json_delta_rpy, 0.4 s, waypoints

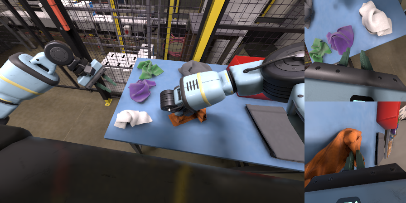R 488 -177 43, 26 -76 -60, 21 -56 80, 8. L 496 259 142, 16 -49 -86, -71 55 -44, 31. Base. Head 8 54. Camera 186 11 501, 57 9 -81, 15 -99 0

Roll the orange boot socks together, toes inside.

{"right": {"position": {"x": -0.5, "y": 2.8, "z": -4.8}, "rotation": {"roll": 1.3, "pitch": 0.3, "yaw": 0.9}}, "left": {"position": {"x": -0.3, "y": -0.1, "z": -0.1}}, "head": {"pan": -0.2, "tilt": 0.0}}
